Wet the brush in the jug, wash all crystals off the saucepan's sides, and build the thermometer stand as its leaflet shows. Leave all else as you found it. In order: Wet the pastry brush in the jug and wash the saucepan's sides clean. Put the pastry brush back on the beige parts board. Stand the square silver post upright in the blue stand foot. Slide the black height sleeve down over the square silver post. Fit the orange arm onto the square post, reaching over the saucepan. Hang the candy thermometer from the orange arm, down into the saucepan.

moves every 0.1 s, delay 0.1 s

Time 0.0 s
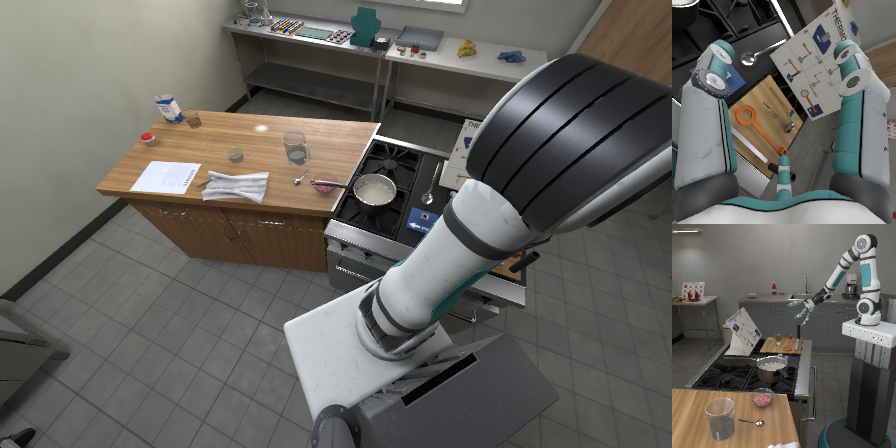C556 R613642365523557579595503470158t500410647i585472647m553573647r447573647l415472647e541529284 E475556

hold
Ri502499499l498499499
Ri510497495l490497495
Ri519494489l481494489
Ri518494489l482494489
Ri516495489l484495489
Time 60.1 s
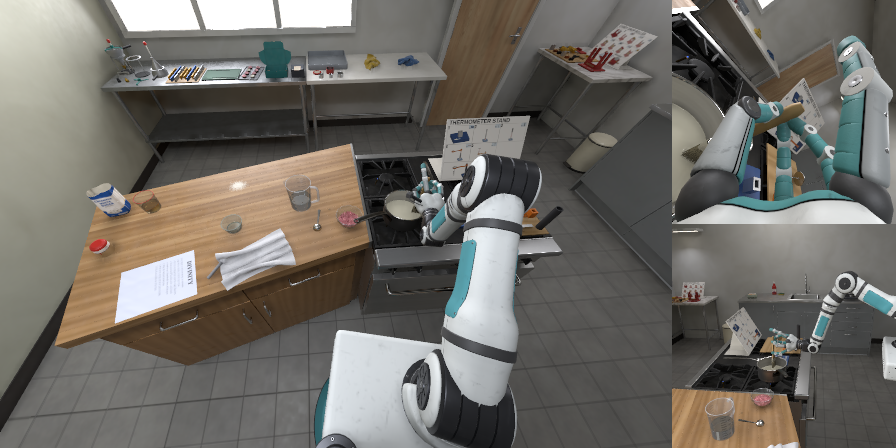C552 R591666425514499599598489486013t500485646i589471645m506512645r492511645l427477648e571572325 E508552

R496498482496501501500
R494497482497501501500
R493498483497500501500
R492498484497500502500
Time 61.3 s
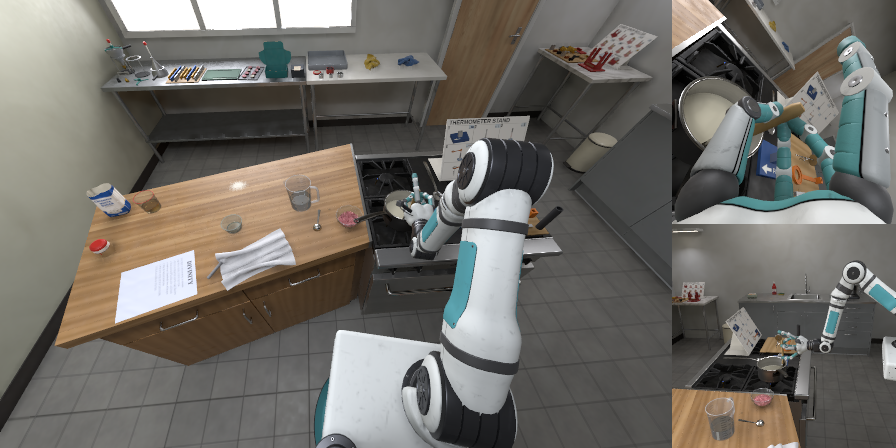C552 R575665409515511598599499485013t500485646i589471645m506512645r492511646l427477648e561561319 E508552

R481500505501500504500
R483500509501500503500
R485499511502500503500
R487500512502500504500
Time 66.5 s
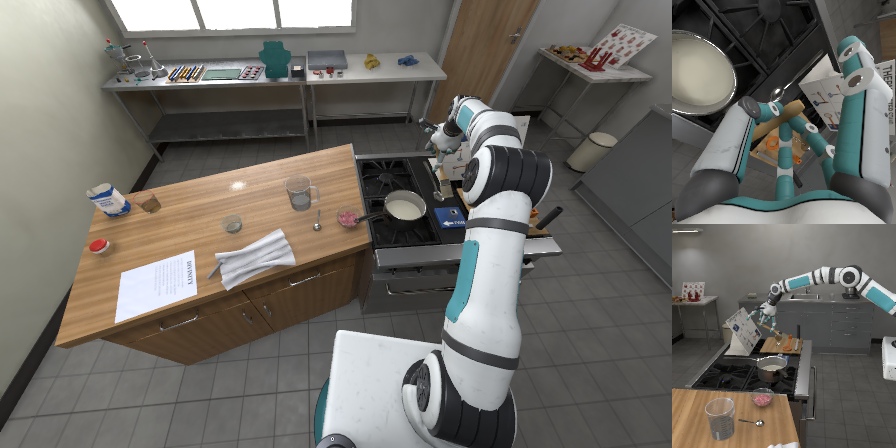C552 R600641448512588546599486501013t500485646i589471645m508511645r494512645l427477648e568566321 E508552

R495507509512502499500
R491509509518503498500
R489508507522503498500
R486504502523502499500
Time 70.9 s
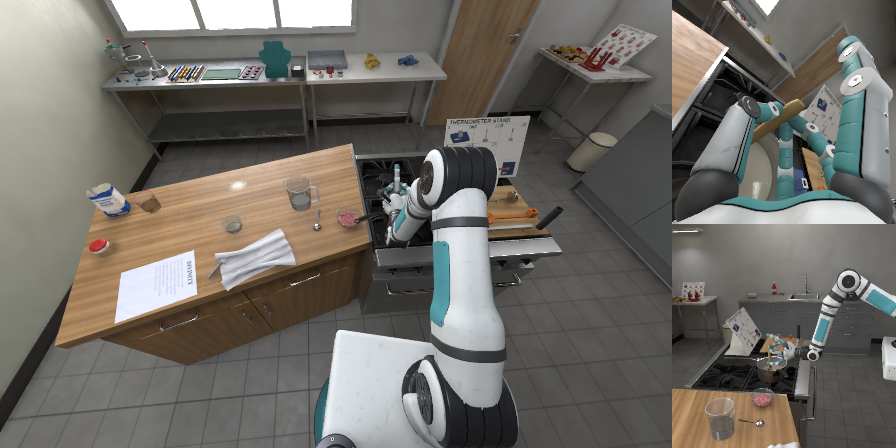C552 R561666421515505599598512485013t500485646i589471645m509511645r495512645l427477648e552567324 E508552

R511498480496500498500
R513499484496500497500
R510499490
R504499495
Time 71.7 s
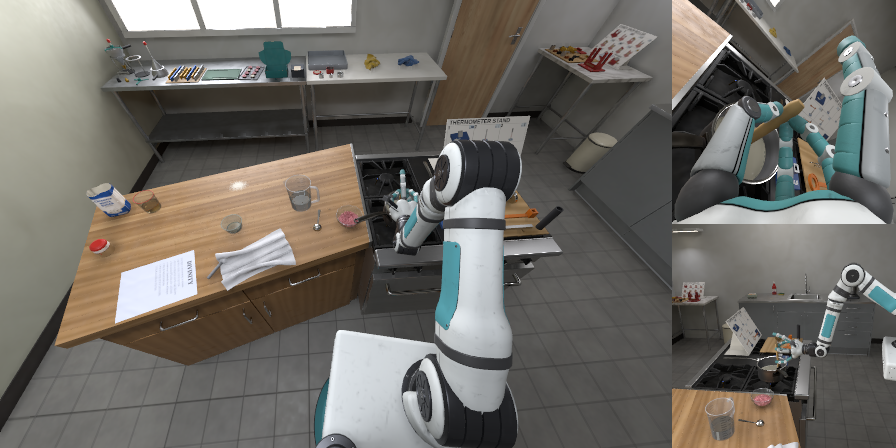C552 R565666415515510598599508485013t500485646i589471645m509511645r495512645l427477648e554563321 E508552

hold
R507497505
R513495511
R516491514
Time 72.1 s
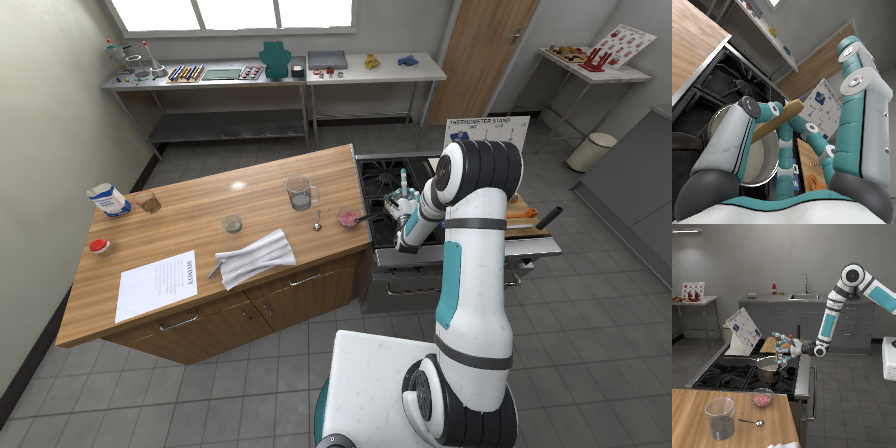C552 R568665417515510598598508485013t500485646i589471645m508511645r494512645l427477648e556563321 E508552

R516485513
R514470512
R512458510499500500500
R512455513498500499500
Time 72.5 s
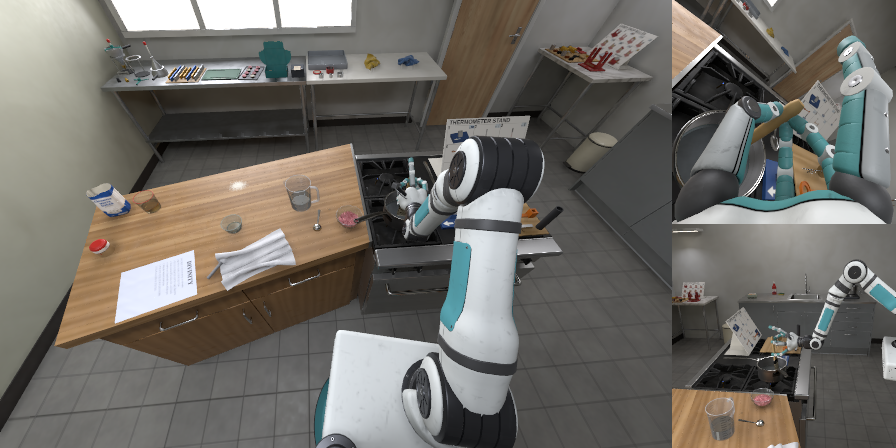C552 R574653423515510598599508485013t500485646i589471645m508511645r494512645l427477648e558556315 E508552

R514461520495500499500
R518476531489501498500
R522490539483501497500
R524501541479500496500
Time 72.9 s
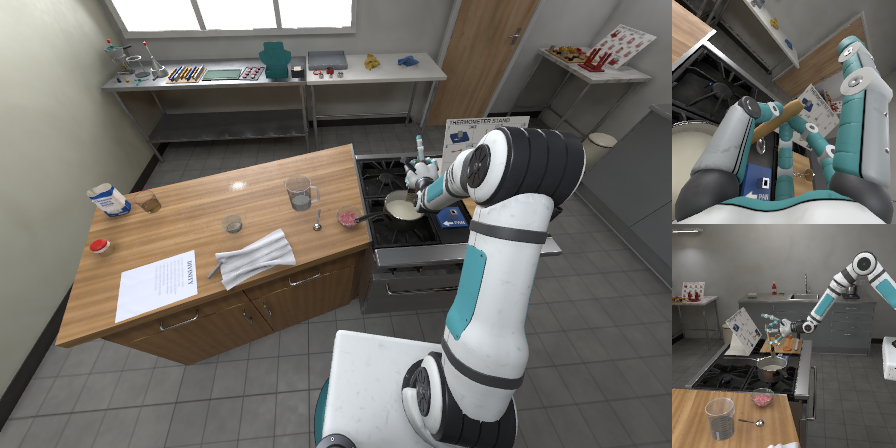C552 R581643437516525595599502483013t500485646i589471645m508511645r494512645l427477648e560551310 E508552

R524506537477499496500
R523506530476499497500
R522503522475499497500
R520499513475498498500
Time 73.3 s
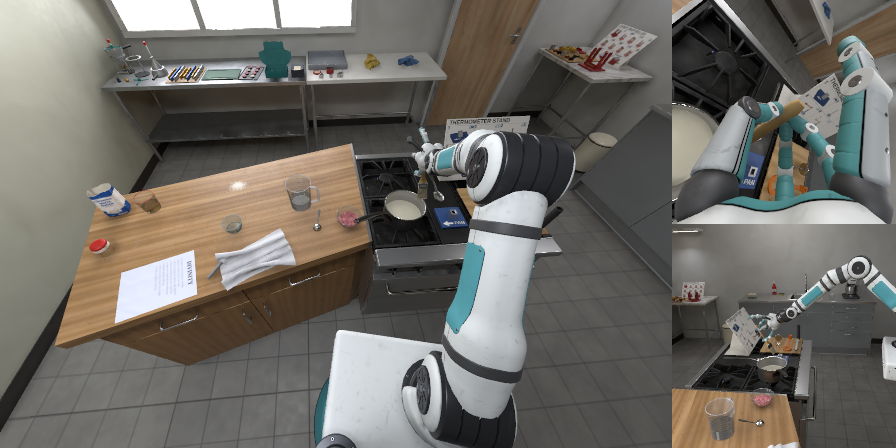C552 R591646451517556581599491486013t500485646i589471645m508511645r494512645l427477648e563557315 E508552

R518496507476497499500
R517492499476496499500
R515489493477495500500
R511487490481496501500
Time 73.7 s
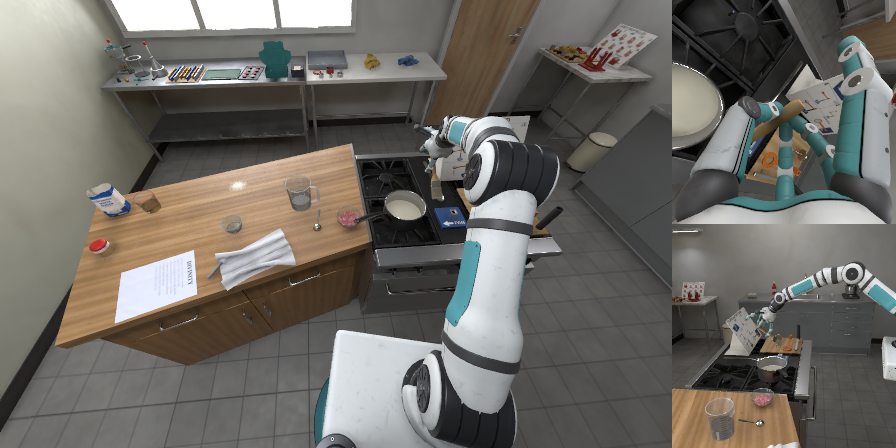C552 R598644451514581557599486497013t500485646i589471645m508511645r494512645l427477648e567564320 E508552

R507489489486497501500
R503493492492499500500
R501498496497500500500
hold
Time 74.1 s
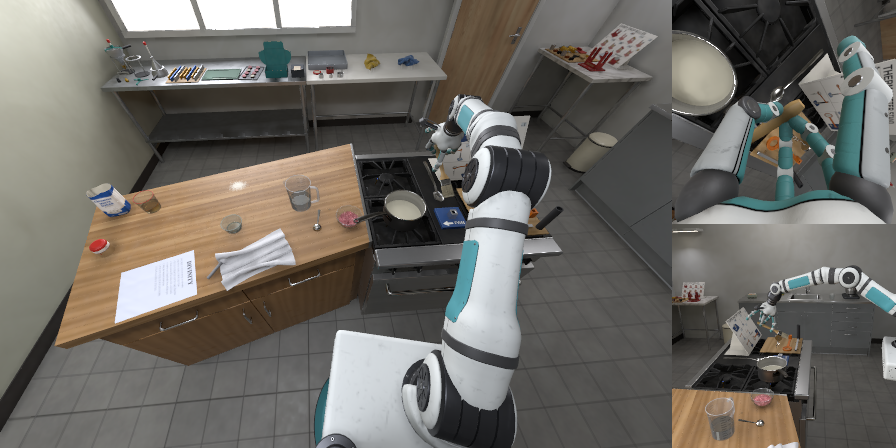C552 R600641448512588545599486501013t500485646i589471645m508511645r494512645l427477648e568567322 E508552

hold
hold
B501498500
B502494500
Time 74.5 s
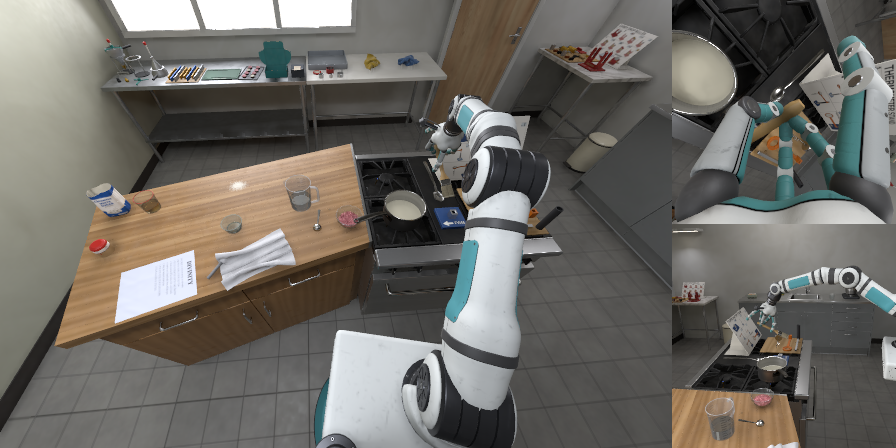C552 R600641448512588545599486501013t500485646i589471645m508511645r494512645l427477648e568567322 E508552

B504489500
B506483500
B509477500
B511471500
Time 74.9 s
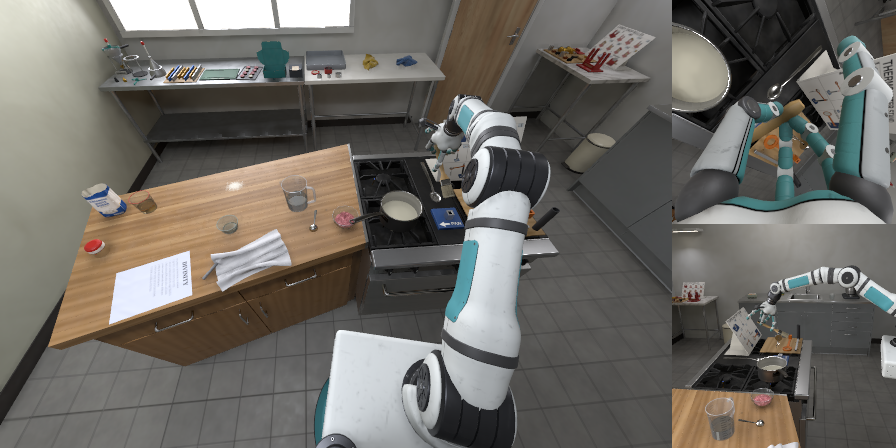C552 R600641448512588546599486501013t500485646i589471645m508511645r494512645l427477648e569567322 E508552

B513466500
B515461501
B516457501
B518453500
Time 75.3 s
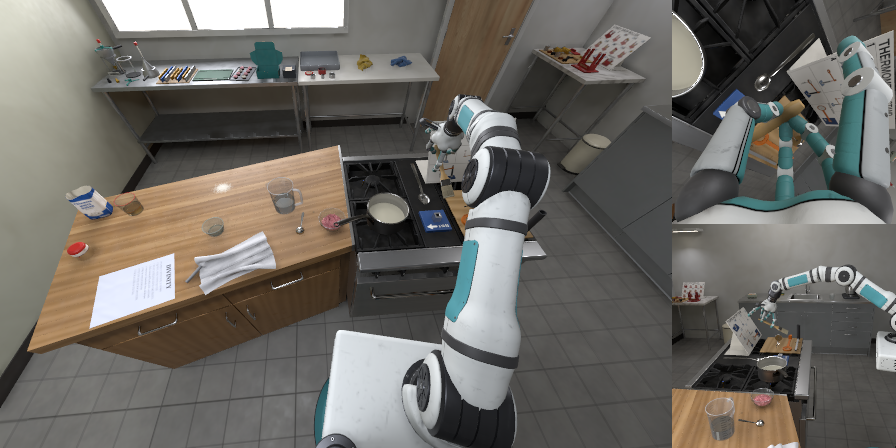C552 R600641448512588545599486501013t500485646i589471645m508511645r494512645l427477648e569567322 E508552

B519448500
B521444501
B522441501
B523439500
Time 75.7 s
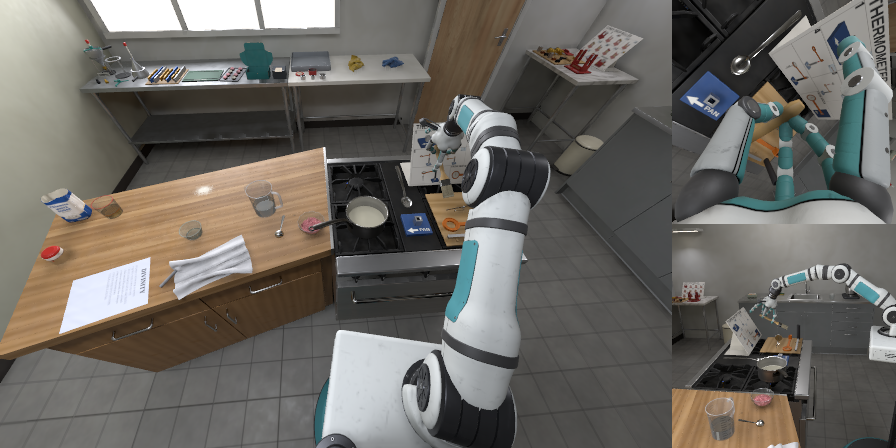C552 R600641448512588546599486501013t500485646i589471645m508511645r494512645l427477648e568567322 E508552

B524437500
B525435500
B525434501
B525433501
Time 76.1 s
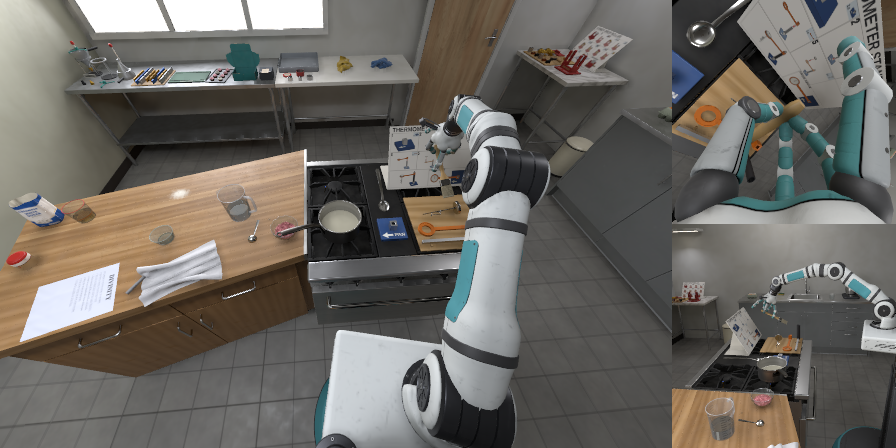C552 R600641448512588545599486501013t500485646i589471645m508511645r494512645l427477648e568567322 E508552

B525433500
B526433500
B525434501
B524435501
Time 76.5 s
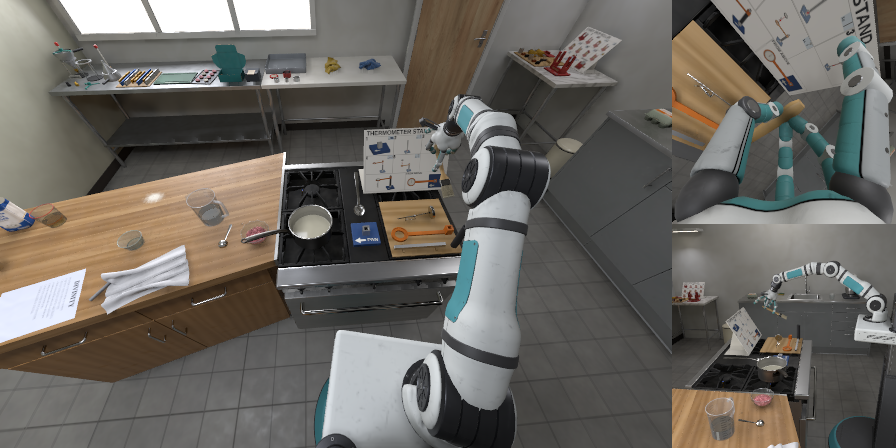C552 R600641448512588546599487501013t500485646i589471645m508511645r494512645l427477648e568567322 E508552

B524437500
B523439500
B522442501
B520446501
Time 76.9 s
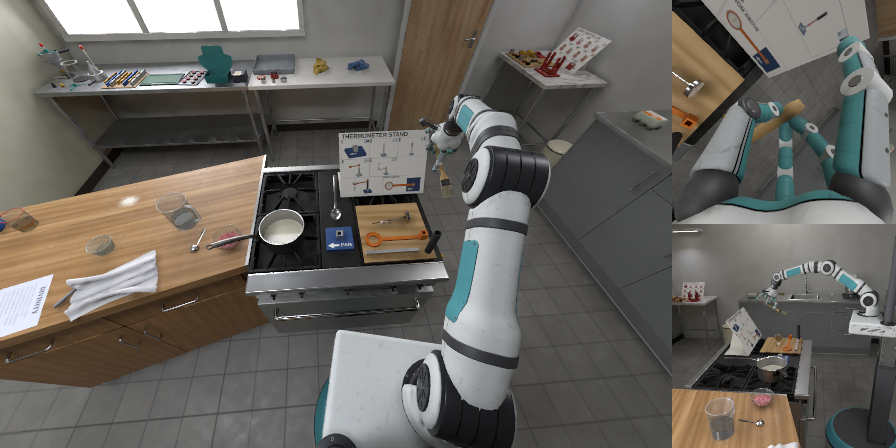C552 R600641448511588545599487501013t500485646i589471645m508511645r494512645l427477648e568567322 E508552

B519450500
B518453500
B516458500
B514463500
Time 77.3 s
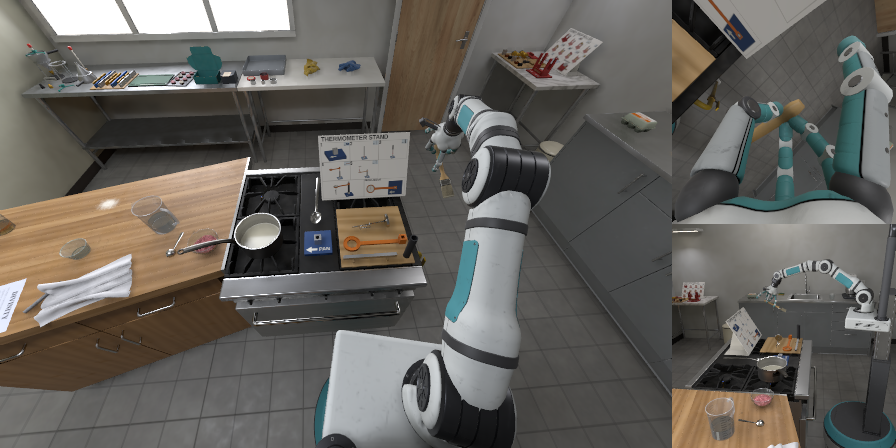C552 R600641448511588546599487501013t500485646i589471645m508511645r494512645l427477648e567567322 E508552

B512468500
B510473501
B508478501
B506484500
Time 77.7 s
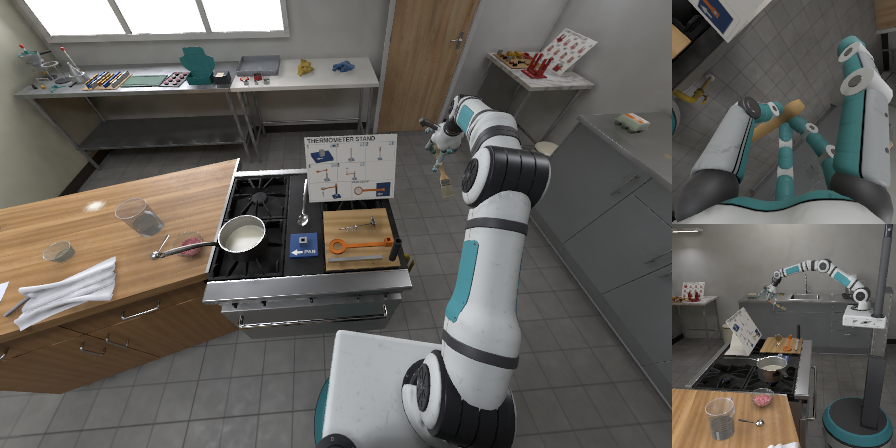C552 R600641448511588546599487501013t500485646i589471645m508511645r494512645l427477648e567567322 E508552

B504490500
hold
hold
hold
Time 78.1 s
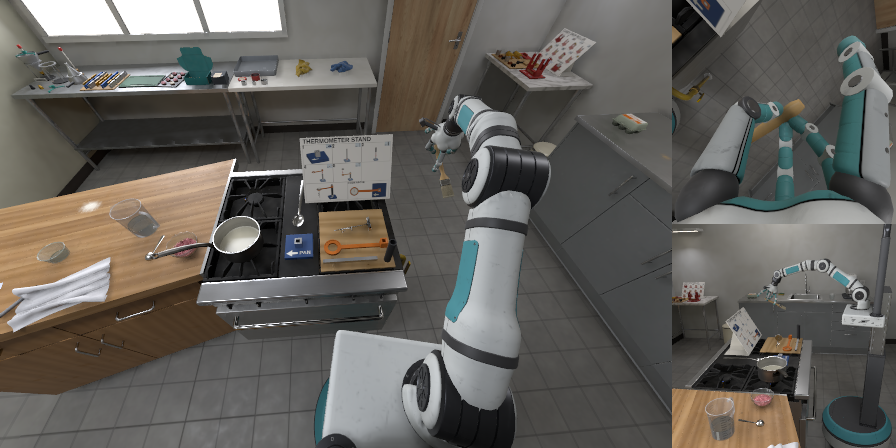C552 R600641448511588546599487501013t500485646i589471645m508511645r494512645l427477648e568567322 E508552

hold
hold
hold
hold
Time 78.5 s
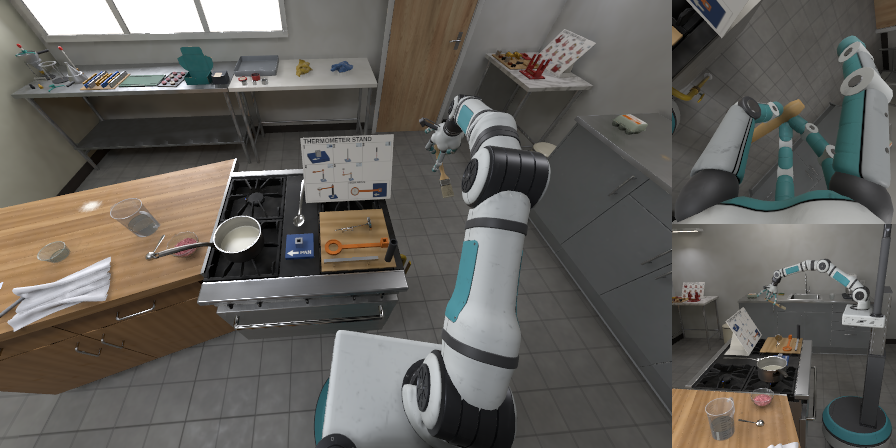C552 R600641448512588545599487501013t500485646i589471645m508511645r494512645l427477648e568567322 E508552

hold
R486504499498494499500
R470511499495488497500
R456516499493484496500
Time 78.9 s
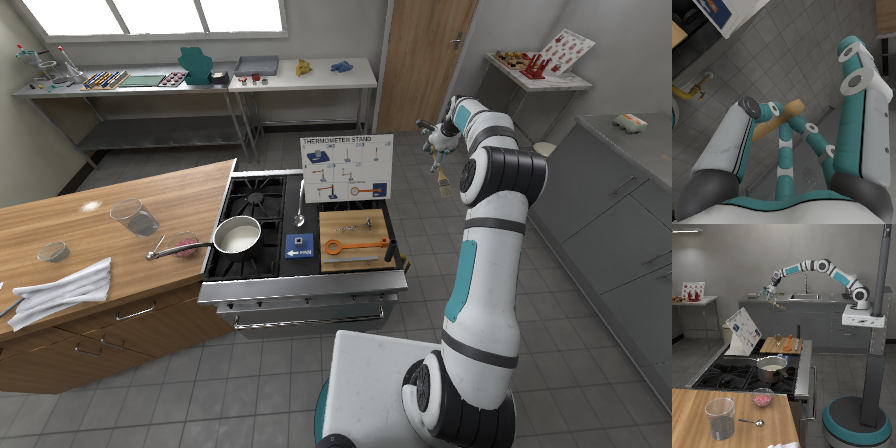C552 R593644448509590543598485510013t500485646i589471645m508511645r494512645l427477648e566568323 E508552

R448519497491480495500
R445520495491478495500
R445519493492478495500
R446518491491477495500
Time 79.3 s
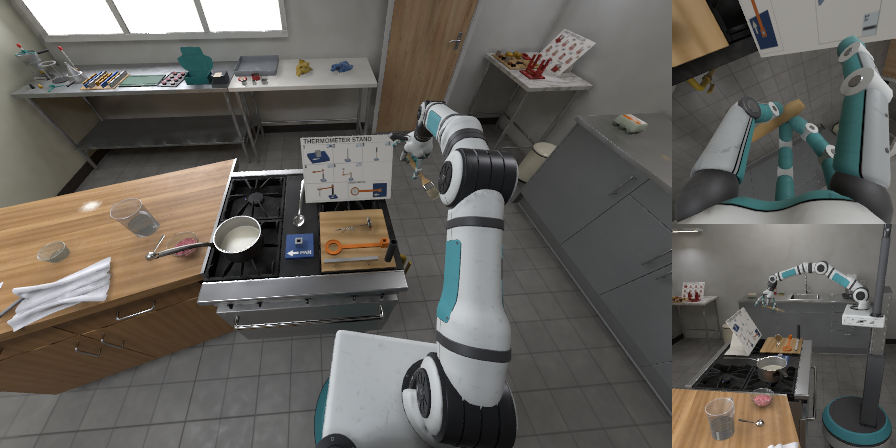C552 R570653446504594534588481543013t500485646i589471645m508511645r494512645l427477648e557570326 E508552

R446518489491477496500
R447518487492477496500
R447519484492477496500
R448518482491476496500
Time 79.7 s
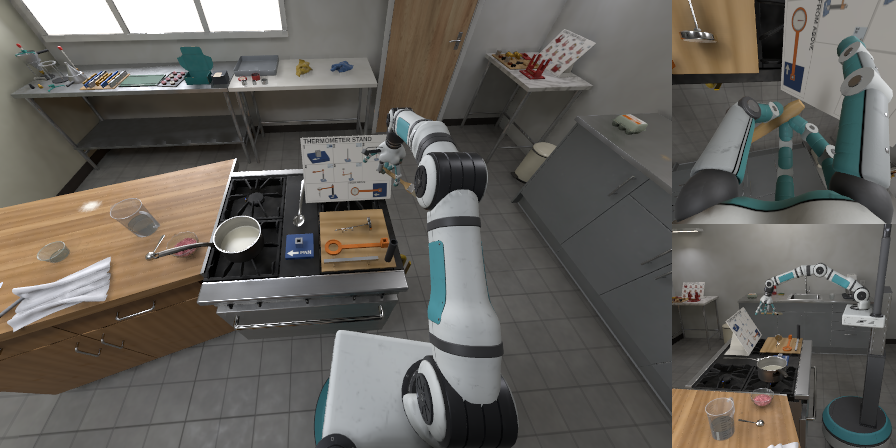C552 R545662441501598522566483573013t500485646i589471645m508511645r494512645l427477648e548574328 E508552

R448517481491476496500
R449517479491476497500
R450519477492476497500
R454523479492477497500
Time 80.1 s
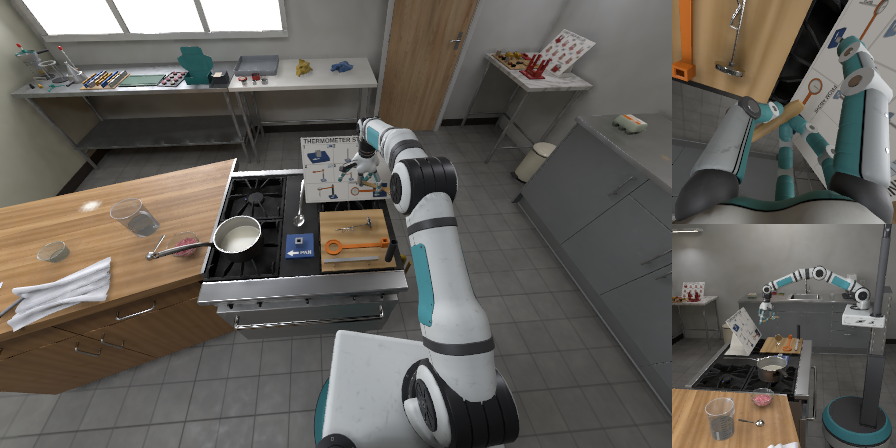C552 R522670432501600509533491594013t500485646i589471645m508511645r494512645l427477648e538578330 E508552

R458530482492478498500
R468538490494483499500
R478545497496489499500
R489549505498494499500
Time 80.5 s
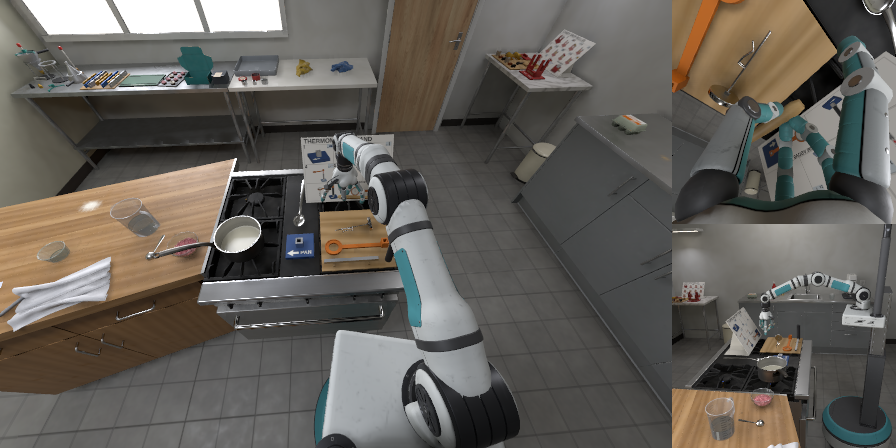C552 R507687428503600500507500600013t500485646i589471645m508511645r494512645l427477648e530591334 E508552

R497548510
R500540510
R501531508501500501500
R501525506
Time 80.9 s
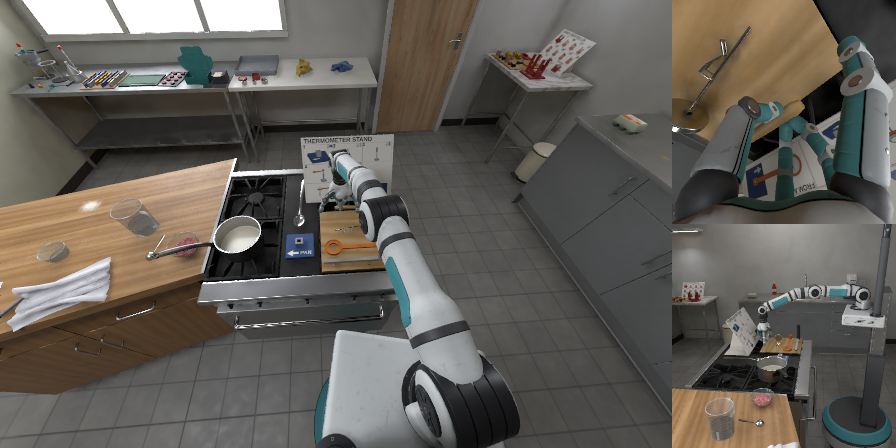C552 R506706432503600499505501600013t500485646i589471645m508511645r494512645l427477648e529614337 E508552

R501520502
R501515499
R501506498
hold
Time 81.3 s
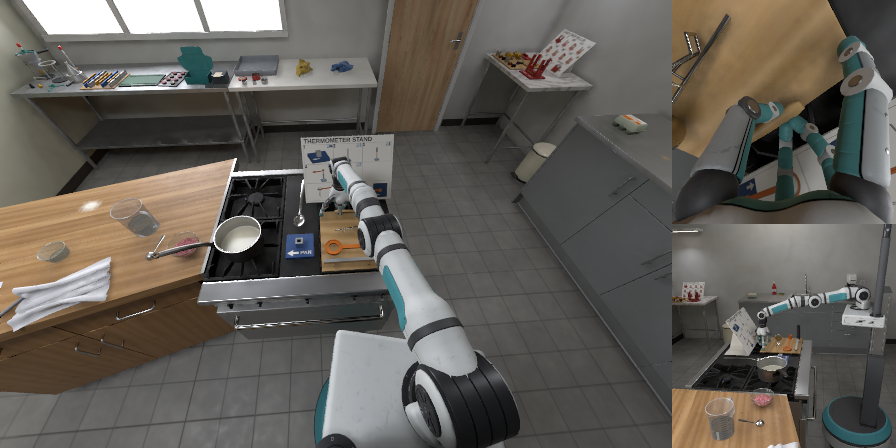C552 R506713433503600499505500600013t500485646i589471645m508511645r494512645l427477648e529628337 E508552

hold
hold
hold
hold
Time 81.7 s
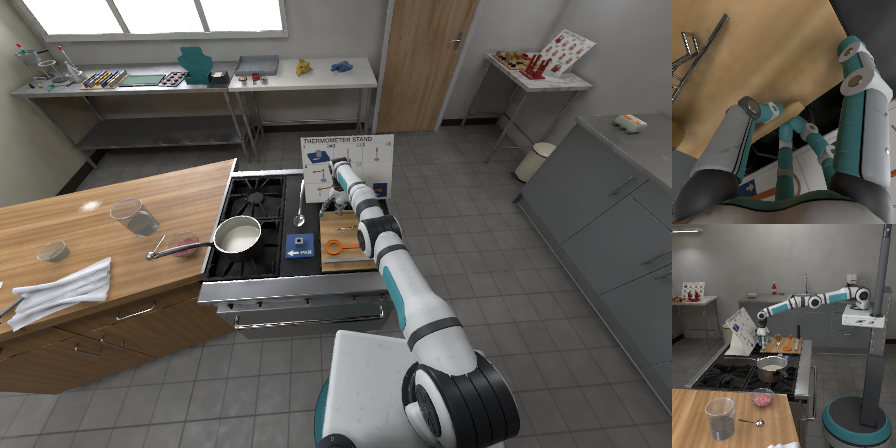C552 R506713434503600500505500600013t500485646i589471645m508511645r494512645l427477648e529628337 E508552

hold
R502498496
hold
R501497497
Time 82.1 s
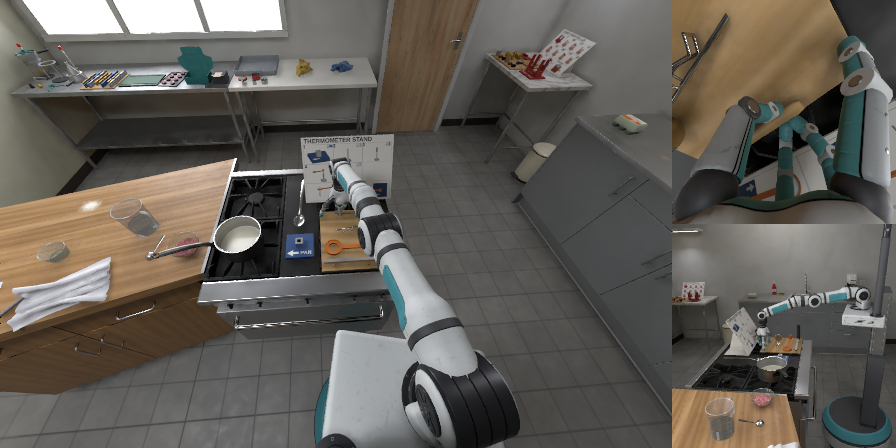C552 R506713433503600500505500600013t500485646i589471645m508511645r494512645l427477648e529625337 E508552

hold
Rt500524484m492484490r507481488l506502500
Rt500512493m497492495r503490495l503501500
R502498497t500499500m500499500r500499500l499500500
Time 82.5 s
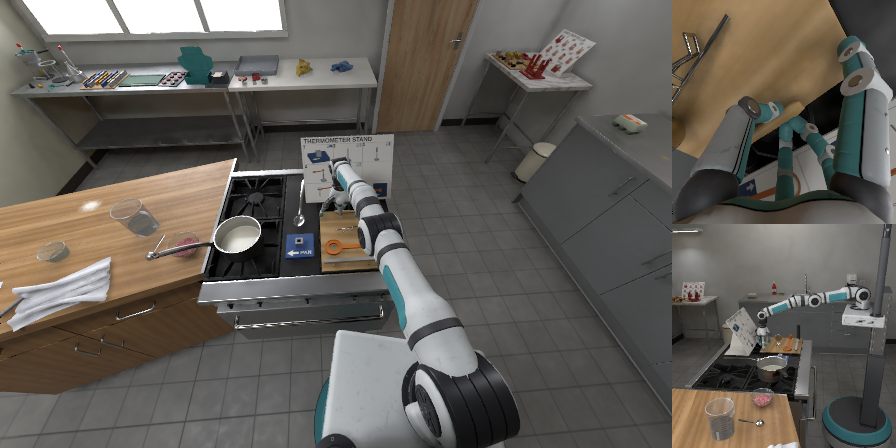C552 R506713433503600500505500600013t500485646i589471645m508511645r494512645l431478648e529626337 E508552

Rm501500500r499500500
Rm501501500r499501500l497499500
R501498497t500501499
Rt500499499i503499499m501501499r498502499l494498499
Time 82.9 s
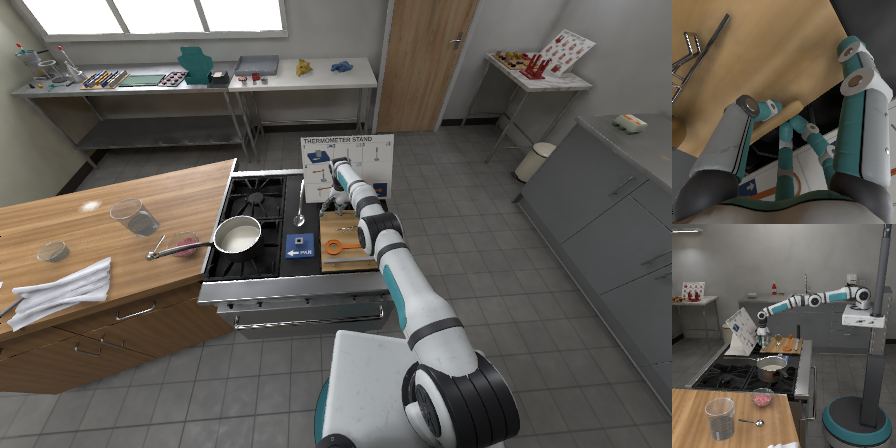C552 R506713433503600500505500600017t500482647i589471645m509513646r493514646l428477649e529625337 E508552

Rt500495499i513496493m504505500r494505500l482494495
Rt500490499i516495490m507510500r490508500l474491491
Rt500490500i516495489m507509501r492508501l476492490
Rt500494500i512496491m504506501r495505501l480493489
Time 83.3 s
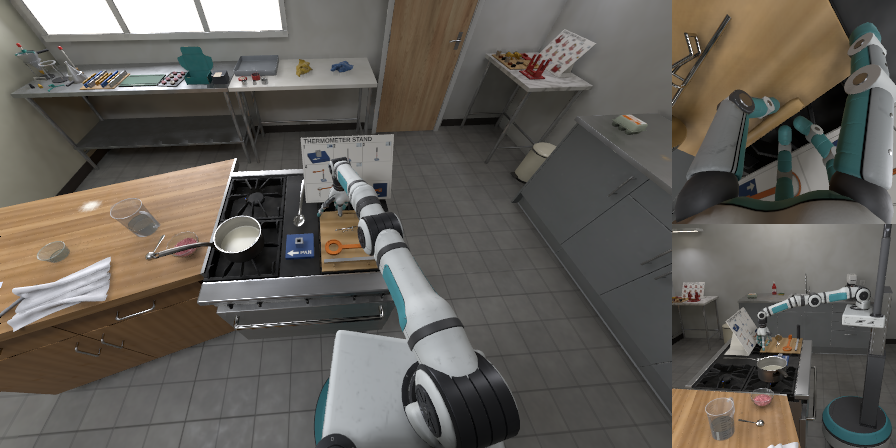C552 R506712433503600500505500600035t500474646i603467637m515520645r486520646l404469642e529625337 E508552

R501496497t500498501i509497493l487496491
R501485496i506498495l489497492
R501470494l493498494
R502459490l495498496
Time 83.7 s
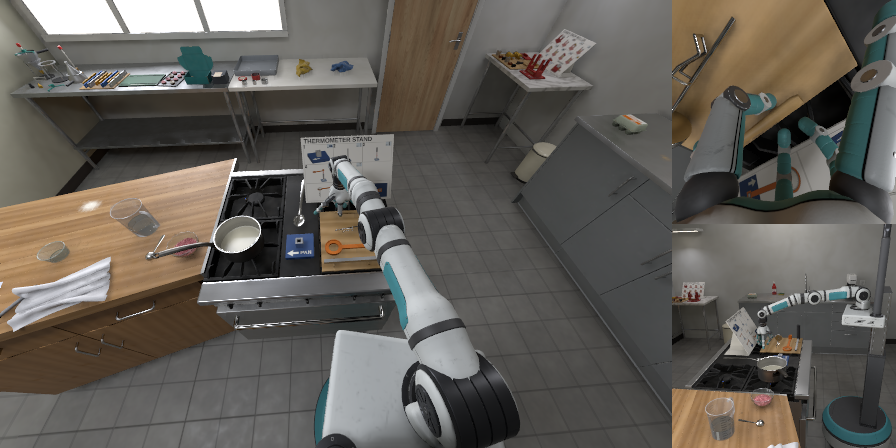C552 R506706432503600500505500600040t500472647i612463630m516522646r484522646l389464631e529614337 E508552

R502457486500500499500
R502467478500499499500l497499497
R502481470500498499500l498499498
R503490463500498498500
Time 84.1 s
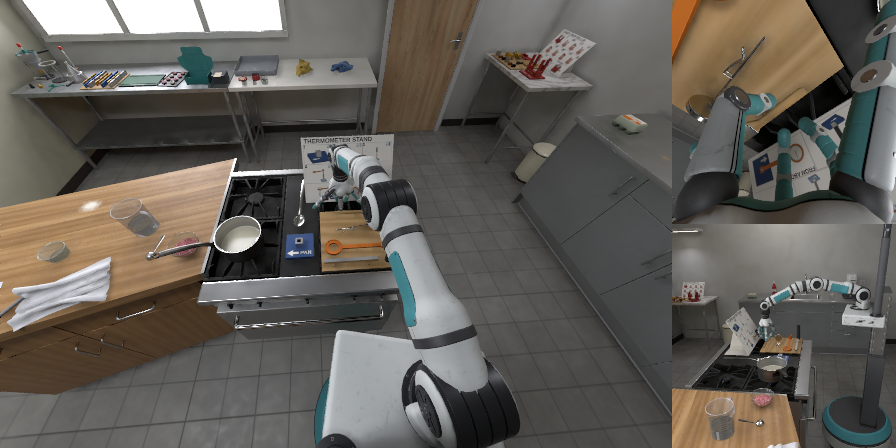C552 R507693424504600501504499600040t500472647i613463629m516522646r484522646l388464630e529589333 E508552

R503496456499498497500
R503499451499497497500
R503501445499497497500
R503501440499497497500
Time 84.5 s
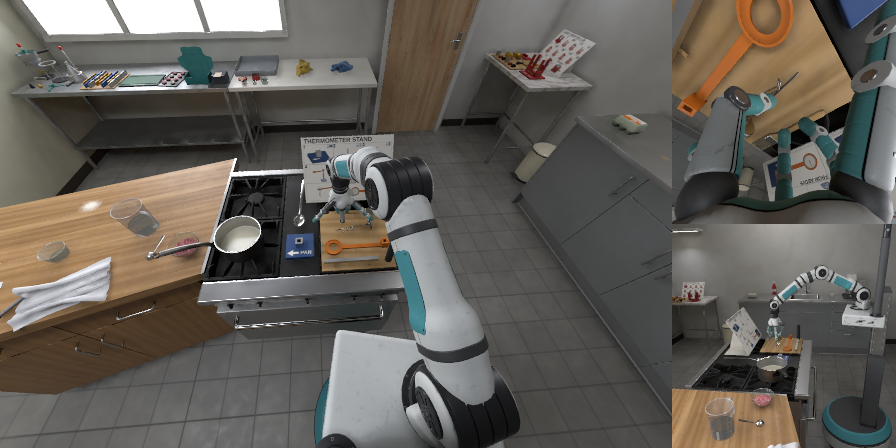C552 R508692403509600501500499600040t500472647i613463629m516522646r484522646l387463629e528570323 E508552

R504502438500496497500
R504502437499496497500
R504505440499497497500
R504509445499498498500
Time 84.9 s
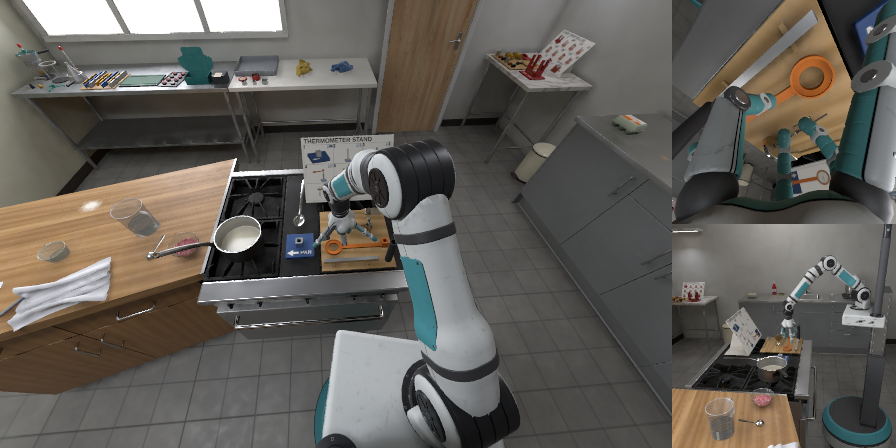C552 R509694377513599502494499600040t500472647i613463629m516522646r484522646l387463629e527556312 E508552

R503513456499499499500
R503515469
R502511484
hold
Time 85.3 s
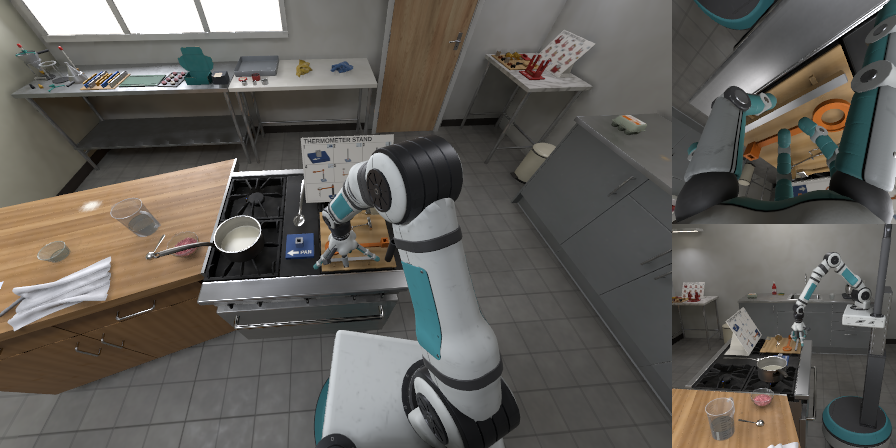C552 R510700363514599501493500600040t500472647i613463629m516522646r484522646l387463629e525554309 E508552

hold
hold
hold
hold
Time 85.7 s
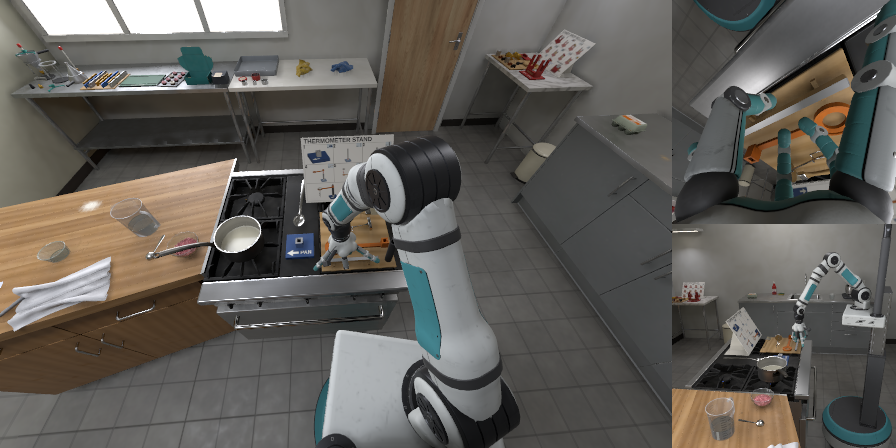C552 R510700363514599501493500600040t500472647i613463629m516522646r484522646l387463629e525554309 E508552

hold
R501500500
hold
hold
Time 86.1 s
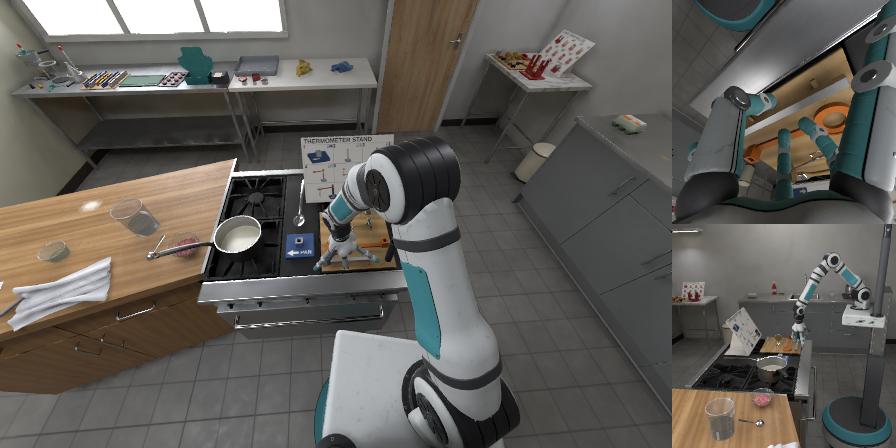C552 R510700363514599501493500600040t500472647i613463629m516522646r484522646l387463629e525555309 E508552

hold
R502508505t500504499m499498500r501498500
R503518511t500506499m498497500r502496500
R503521512t500505500r503496500
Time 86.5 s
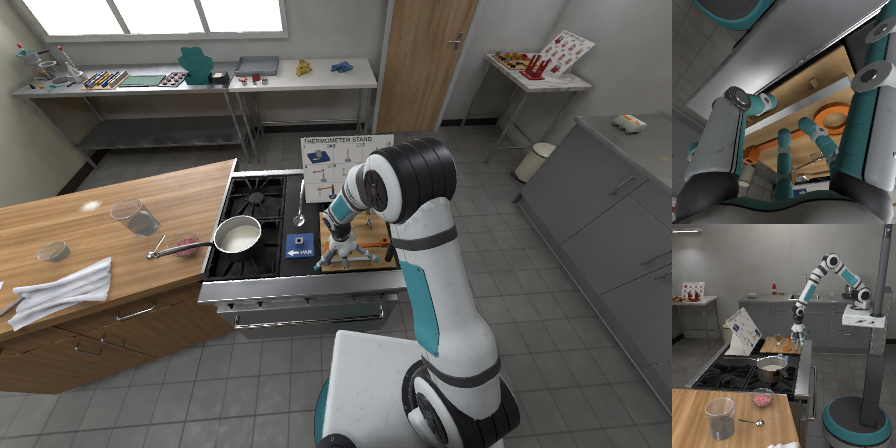C552 R510704366514599501493500600036t500475646i613463629m515521646r485521647l387463629e525558313 E508552

R503519509501499500500t500501500m500499500r500499500
R503517503t500505498i499500501m497496498r503496498l501501501
R503514500t500501500i500500499m500500501r501499500l500500499
R502507499t500501500m499500500r501499500
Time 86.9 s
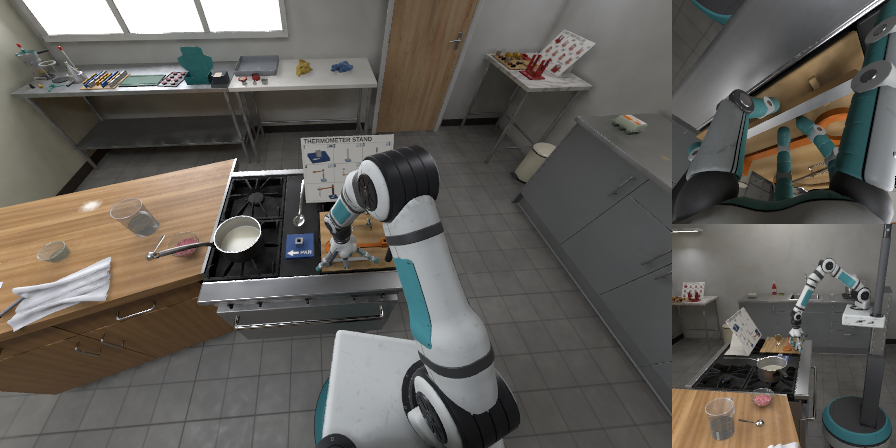C552 R511712369514599501492500600028t500479645i612463630m513518645r487518646l389464631e524564317 E508552

Rt500504498i499501501m498497498r503497498l500500499
R501499499t500499501i502499498m500500501r500500501l497499497
Ri502499498m500500501l498499498
Rt500498502i504499496l495499496
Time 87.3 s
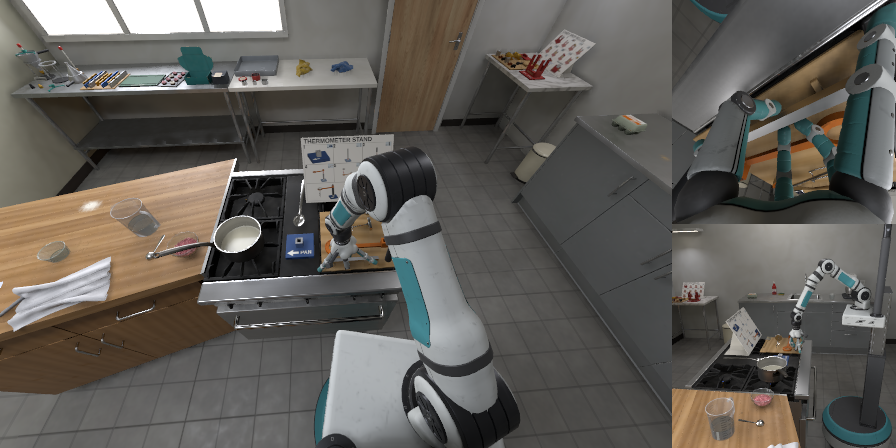C552 R511713369514599502492500600028t500479646i610464632m513518646r488517646l391465633e524564317 E508552

Rt500503500m498498500r502497500l496499496
Rt500505500m497496500r503495500
Rt500505500i503499497r503495500
Rt500505500m497496500r503495500
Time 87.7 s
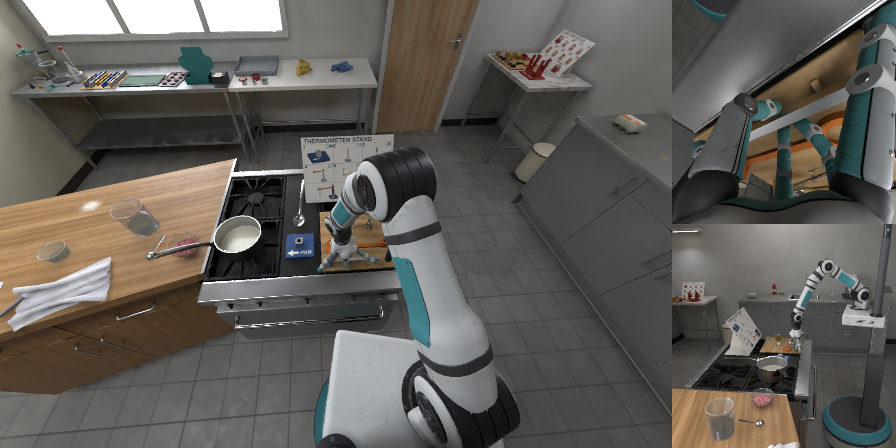C552 R511713369514599502492499600020t500482647i610465632m511516647r489514647l391465633e524564317 E508552

Rt500505500m497496500r504495499
Rt500501500m497496500r504495499
Rt500499500m497496500r501499499
Rt500502499m500499500r501498499
